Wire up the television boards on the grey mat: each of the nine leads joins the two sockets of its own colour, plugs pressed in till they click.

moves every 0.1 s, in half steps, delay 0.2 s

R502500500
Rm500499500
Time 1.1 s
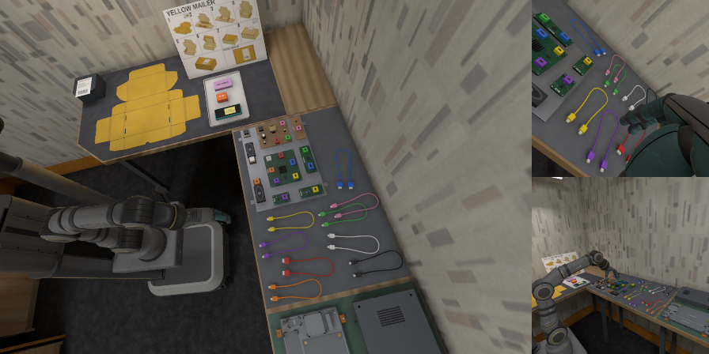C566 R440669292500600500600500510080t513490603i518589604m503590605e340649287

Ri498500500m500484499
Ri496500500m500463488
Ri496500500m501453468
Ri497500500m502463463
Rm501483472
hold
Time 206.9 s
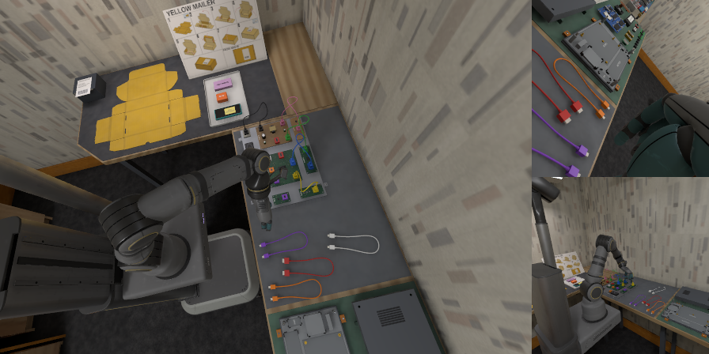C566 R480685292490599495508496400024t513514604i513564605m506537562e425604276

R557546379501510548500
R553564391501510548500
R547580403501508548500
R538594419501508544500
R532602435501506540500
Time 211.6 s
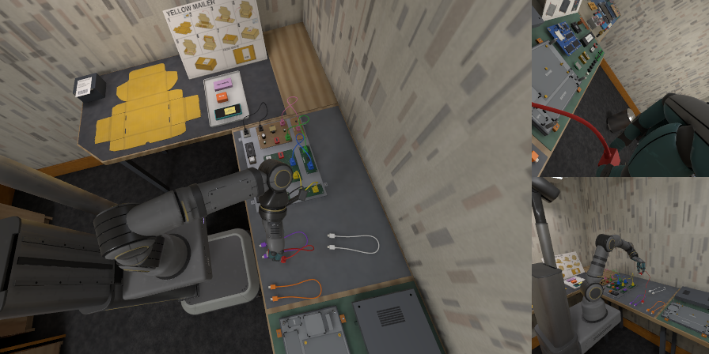C566 R486659270482595475507476403007t512526604i513554605m506537553e422602273

R468480587499490464500
R472494587503490464500
R474506587503490466500
R478522585505492470500
R482538584505492474500
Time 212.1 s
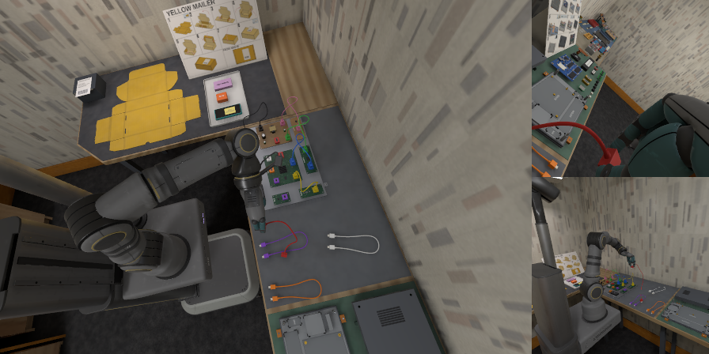C566 R480651286508596473507473404007t513526605i513555605m506537555e412599276

R486550582505494478500
R490558580505494478500
R496562580507494478500
R500566582509492476500
R502568586513490472500
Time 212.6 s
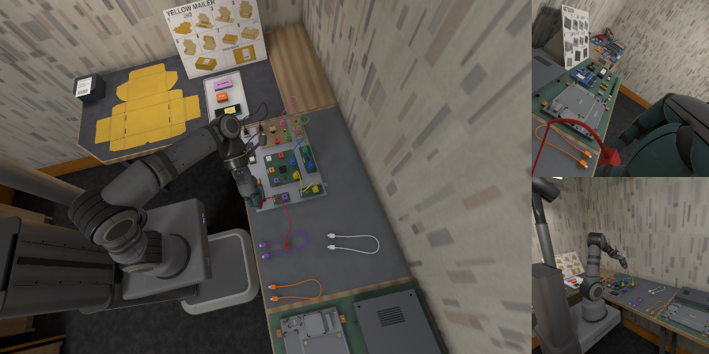C566 R477658303527593476507474404007t513526605i513555605m506537555e414600280

R506570592515488470500
R507568598517488468500
R511566606519488468500
R513560612519488466500t500506498i501493498
R515554616521488469500t500507498i502492498
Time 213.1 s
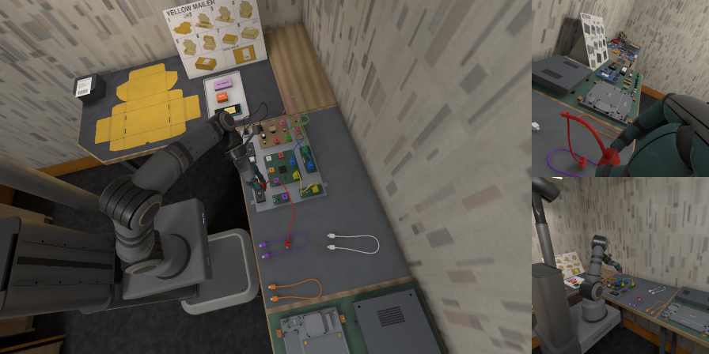C566 R478671321545588485509479403007t513526605i513555605m506537555e423605288

R519550619523488469500t500508497i502491497m500500499
R521548617525486471500t500509497i501490497m500500498
R523548613525486471500t501511497i501489497
R525552609525486473500t501512497i501489497
R523562601523490477500m500501499
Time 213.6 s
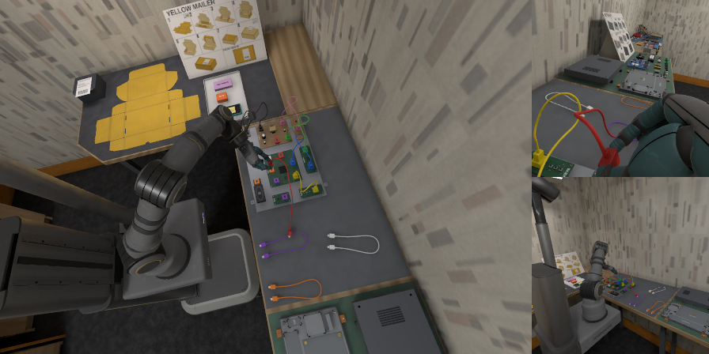C566 R482682345564577501513490401007t512526604i513554605m506537554e430616301

R522576593518492482500i502488496
R518588576512494488500
R513594556
R509588534
R504574518
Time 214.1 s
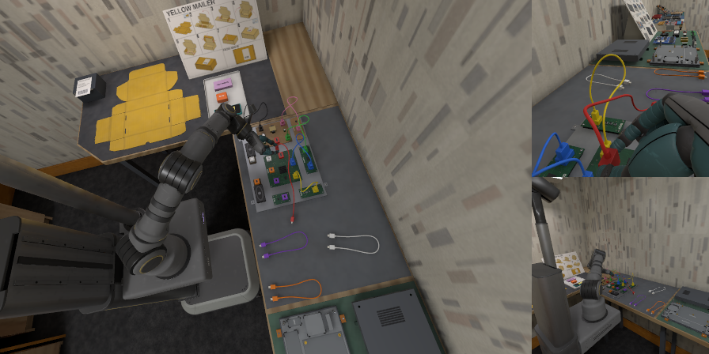C566 R486695365574566515518502402007t512526604i513553605m506538553e431632315

R502554506t501510497i502491497
R500536502t501506498i501494498
R502520500502498500500t501505499i501495499m499499501
Rm499499502
R500504498
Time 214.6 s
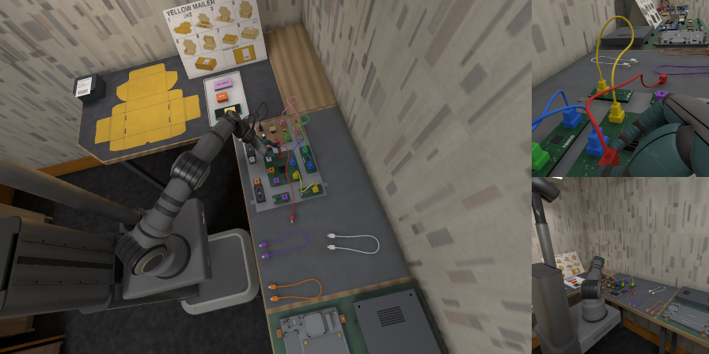C566 R487709370575565516520502402007t512526604i513554605m506538553e432643321

hold
hold
hold
R502498498
hold
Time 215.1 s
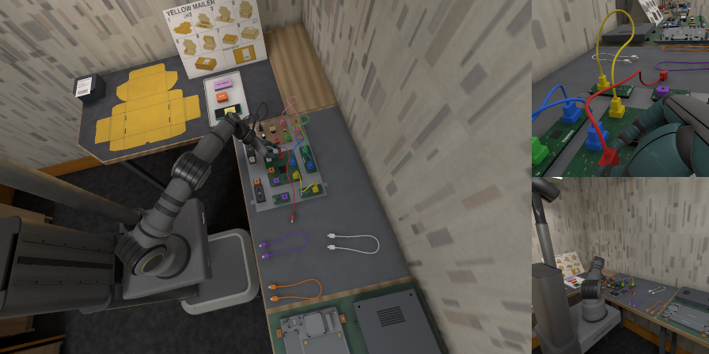C566 R487711370574564517520503402007t512525605i513554605m505537554e432643321

hold
R502498496
hold
hold
R502498498
hold
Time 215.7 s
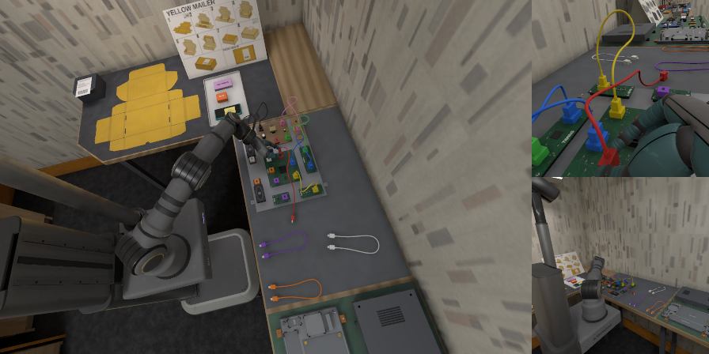C566 R488710370574564517520503402007t512525605i513554605m505537554e432643320

hold
R500504500494502488500
R500510502491502480500
R498512502491502480500
R500512500
R500508498
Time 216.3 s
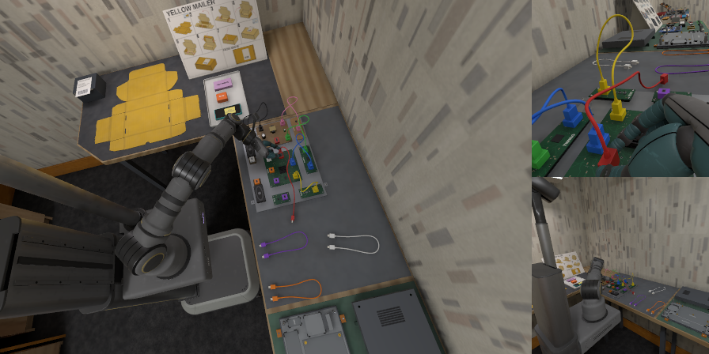C566 R488711370578560515520499402007t512525605i513554605m505537554e431645322

R500508498498500498500
R500506498
hold
Rm500500501
Rt500507498i500493498
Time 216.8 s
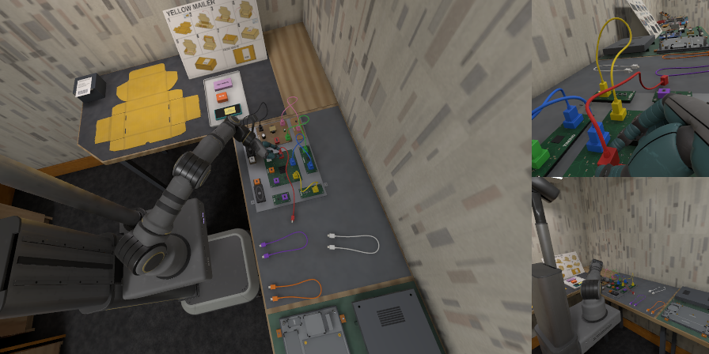C566 R488713370581557513519496402007t513526605i513554605m505537554e430649324

Rt500508498i501491498m500500499
Rt500509497i501490497
Rt500510497i502489496m500501498
R502502498500498506500t501517494i503482493m500501500
R502502498496494514500t502524491i504477490
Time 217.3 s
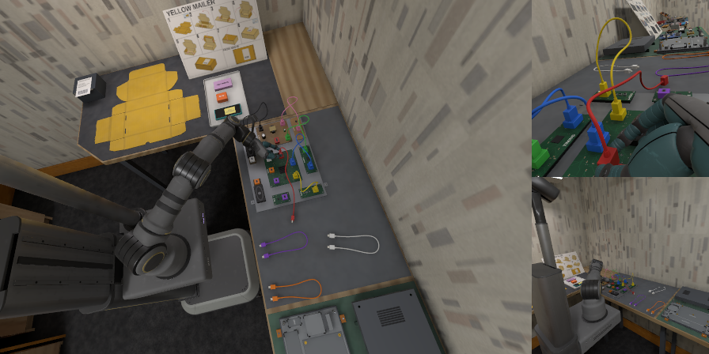C566 R488713370581557513519496402007t513526604i513554605m505537554e430649324

R504504498493490522500t502525490m501500500
R506504500491488528500m500500499
R508506500491488530500i504477490
R510504502491492532500
R504506500491496534500
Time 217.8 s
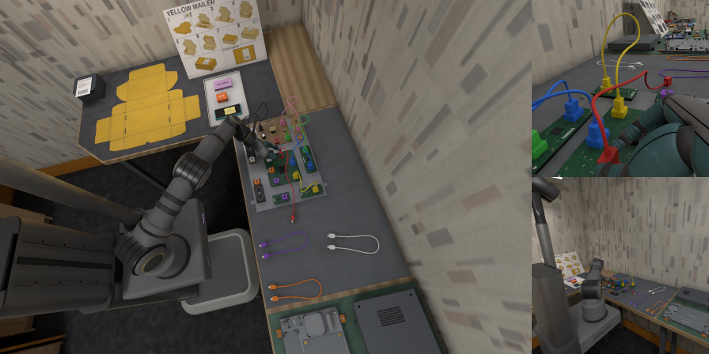C566 R488713370573566515524495403006t514527604i513553605m505538553e431647322

R498506498493498534500
R494506496493498528500
R492508496
R496510498498500510500
R504510500
